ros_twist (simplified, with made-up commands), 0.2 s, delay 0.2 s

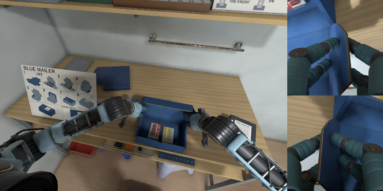R 486 -125 981, 63 16 -76, -31 95 -5, 0, tips 19 -14 130, 19 1 128, -19 12 130, -19 -3 130. L 484 124 983, 63 -18 -76, 35 93 7, 0, tips 19 15 131, 19 -1 129, -19 -12 130, -19 4 130. Base. Camera 129 18 1497, 64 16 -75, 24 -97 0

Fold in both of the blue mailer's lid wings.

right_twist: {linear: {x: -0.006, y: 0.037, z: -0.005}, angular: {x: 0.22, y: -0.06, z: -0.97}}
right_gripper: {position: 0.000}
right_thumb: {thumb_x: 0.000, thumb_y: 0.000, thumb_z: 0.000}
right_index: {index_x: 0.000, index_y: 0.000, index_z: 0.000}
right_middle: {middle_x: 0.000, middle_y: 0.000, middle_z: 0.000}
right_ring: {ring_x: 0.000, ring_y: 0.000, ring_z: 0.000}
left_twist: {linear: {x: -0.005, y: -0.036, z: -0.004}, angular: {x: -0.21, y: -0.04, z: 0.99}}
left_gripper: {position: 0.000}
left_thumb: {thumb_x: 0.000, thumb_y: 0.000, thumb_z: 0.000}
left_index: {index_x: 0.000, index_y: 0.000, index_z: 0.000}
left_middle: {middle_x: 0.000, middle_y: -0.006, middle_z: 0.001}
left_ring: {ring_x: 0.000, ring_y: 0.000, ring_z: 0.000}
cmd_vel: {linear: {x: 0.000, y: 0.000}, angular: {z: 0.00}}
